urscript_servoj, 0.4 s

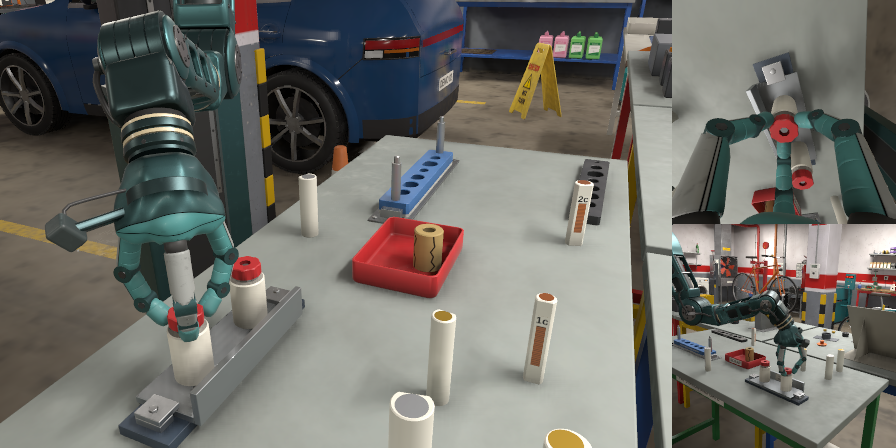R joints 40 19 89 12 -70 163, 458 -285 946, 0 0 -100, -92 38 0, 29, tips 0 -23 152, 20 11 152, -20 11 151. Torso joints 803. Base. Camera 894 -467 1246, -69 59 -42, 66 75 -2
servoj([0.6930, 0.3347, 1.5577, 0.2074, -1.2205, 2.8362])
rq_move(205)
set_thumb([0.000, -0.023, 0.152])
set_index([0.020, 0.011, 0.152])
set_middle([-0.020, 0.011, 0.151])
set_torso([0.803])
set_base([0.000, 0.000, 0.0000])

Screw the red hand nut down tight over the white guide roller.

servoj([0.7080, 0.3424, 1.5480, 0.2874, -1.2512, 2.7011])
rq_move(193)
set_thumb([0.000, -0.027, 0.152])
set_index([0.024, 0.014, 0.152])
set_middle([-0.024, 0.014, 0.152])
set_base([0.000, 0.000, -0.0003])
